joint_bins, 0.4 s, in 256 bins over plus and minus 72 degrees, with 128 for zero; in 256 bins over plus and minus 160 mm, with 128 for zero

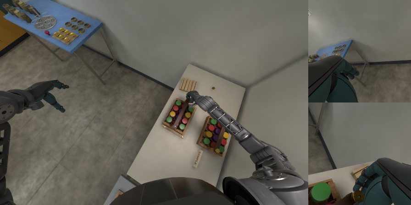R joints -8 47 -20 106 17 -50 41, 461 -338 952, 0 1 -100, 100 -8 0, 17, tips 11 30 123, 25 62 124, 6 63 125, -10 41 59. L joints 8 61 8 130 56 -89 31, 460 363 1290, 0 0 -100, -100 0 0, 96, tips 15 12 123, 21 -106 124, 4 -106 125, -13 -107 122. Torso joints 586. Base. Camera 213 -9 1722, 33 -6 -94, -18 -98 0

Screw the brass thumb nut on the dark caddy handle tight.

128 111 133 129 104 106 152 5 129 128 128 128 128 128 128 128 128 128 129 126 128 128 128 128 128 128 128 255 128 128 128 128 128 128 128 128 128 128 128 128 128 128 128 128
